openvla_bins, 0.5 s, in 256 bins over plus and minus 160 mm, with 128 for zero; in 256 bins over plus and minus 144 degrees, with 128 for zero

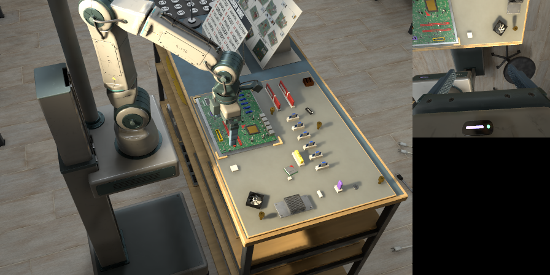R 57 -31 1295, 1 66 75, 32 71 -63, 110. Base. Camera 1257, -1 -66 -75

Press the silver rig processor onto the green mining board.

193 142 165 127 128 128 255 128 128 128
